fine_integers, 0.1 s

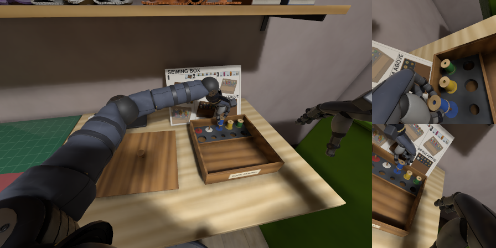R 495 -225 1036, 0 0 -100, 94 34 0, 96, tips 15 -12 123, 21 106 124, 4 106 125, -13 107 122, -28 104 102. L 668 35 889, 0 0 -100, -85 53 0, 13, tips 15 -28 124, 15 -67 125, 7 -45 63, -10 -42 56, -22 -41 51. Base. Head 20 42. Camera 129 28 1309, 70 25 -67, 34 -94 0
49457,-22547,103628,-18011,-25738,53,9600,1493,-1203,12306,2111,10564,12424,394,10632,12533,-1255,10667,12163,-2816,10435,10223,66844,3488,88883,15225,-27455,-8,1312,1511,-2781,12394,1528,-6695,12514,653,-4491,6305,-1040,-4211,5607,-2186,-4149,5118,0,0,0,3475,7315

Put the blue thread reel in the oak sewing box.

49440,-22526,103652,-18011,-25741,60,9600,1492,-1200,12307,2112,10562,12425,393,10631,12533,-1256,10666,12164,-2816,10434,10224,66733,3540,88865,15236,-27455,2,0,1622,-3711,12115,1657,-5757,12222,657,-4467,6316,-1062,-4234,5583,-2142,-4148,5111,0,1,-2,3472,7327
